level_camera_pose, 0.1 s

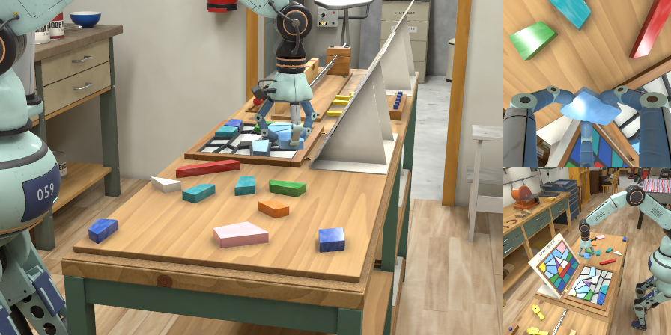R 78 438 1579, -2 100 -1, -20 0 98, 44, tips 0 -30 135, 26 14 133, -26 14 133. Base. Camera 519, 0 30 95, 100 0 0
R519610645498600499480500598044t500500500i500500500m500500500 B500500500

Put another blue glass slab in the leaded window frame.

R519609653499600499454501589029t500510496i484494492m516491491
